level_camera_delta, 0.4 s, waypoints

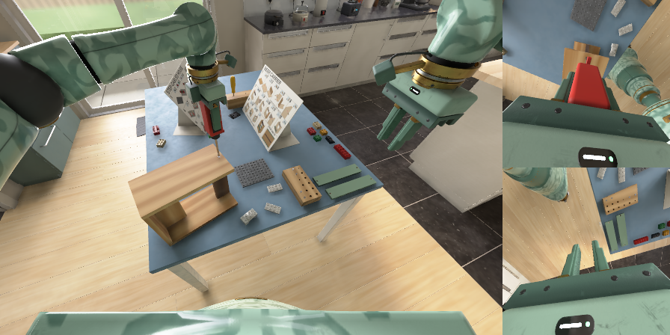R 282 256 290, 1 100 1, -22 0 97, 22. L -109 321 442, -1 100 2, 57 2 -82, 42. Base. Head 0 50. Camera 712, 0 77 64, 100 0 0

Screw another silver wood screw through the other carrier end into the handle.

R500501503500500500500 L500514501499502499490 B500500500
